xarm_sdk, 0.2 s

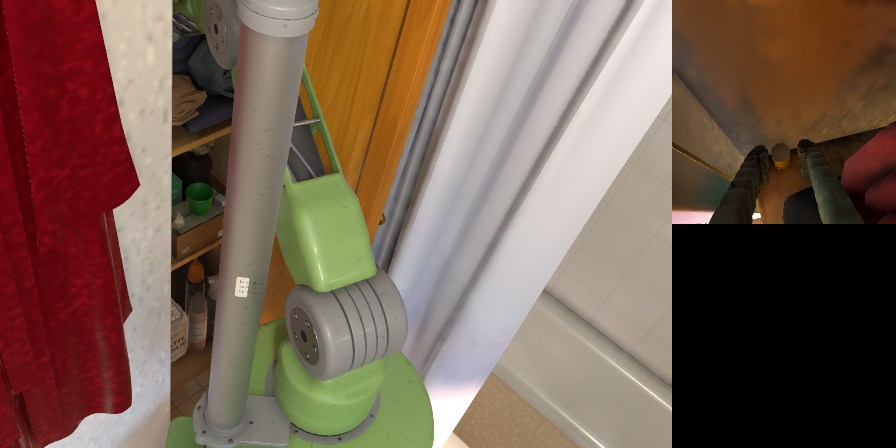R 568 490 1025, -33 48 -81, 79 62 5, 38. Camera -445 142 1930, 70 -13 -70, 0 -98 18
arm.set_servo_cartesian([567.6, 490.3, 1024.9, 176.7, -35.5, 130.0])
arm.set_gripper_position(228)

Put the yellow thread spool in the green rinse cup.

arm.set_servo_cartesian([566.4, 492.2, 1019.9, 173.6, -35.5, 135.8])
arm.set_gripper_position(229)
